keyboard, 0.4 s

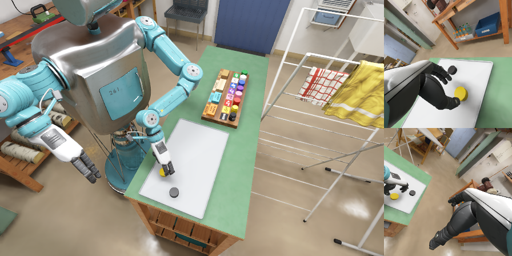R -281 489 254, 0 100 0, 81 0 -58, 96, tips 15 -12 123, 21 106 124, 4 106 125. L -87 732 377, 0 100 1, -62 -1 78, 48, tips 15 -15 124, 24 -78 125, 7 -78 125. Base. Camera 797, 3 78 63, 100 -4 0

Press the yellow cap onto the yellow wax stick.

L> a2 f5 s1
